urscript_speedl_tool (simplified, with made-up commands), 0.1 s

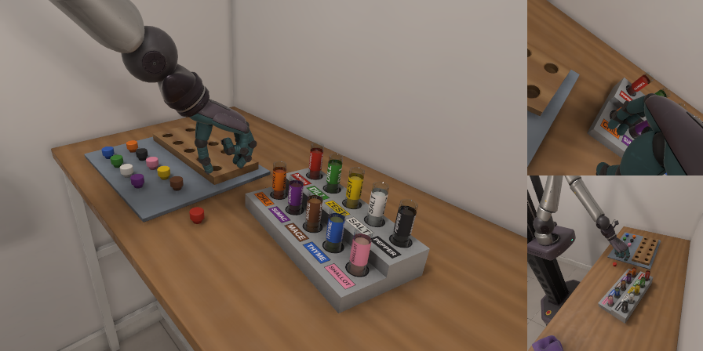R -67 317 622, 1 100 0, 86 -1 51, 45, tips 15 17 125, 23 76 126, 6 76 125, -10 40 66, -22 40 59. Base. Camera 435, 1 48 88, 100 -2 0

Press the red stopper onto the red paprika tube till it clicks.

speedl(in_tool([0.025, -0.120, 0.155, 0.00, 0.00, -0.06]), a=5)
rq_move(136)
set_thumb([0.000, 0.000, 0.000])
set_index([0.000, 0.000, 0.000])
set_middle([0.000, 0.000, 0.000])
set_ring([0.000, 0.000, 0.000])
set_little([0.000, 0.000, 0.000])
set_base([0.000, 0.000, 0.00])
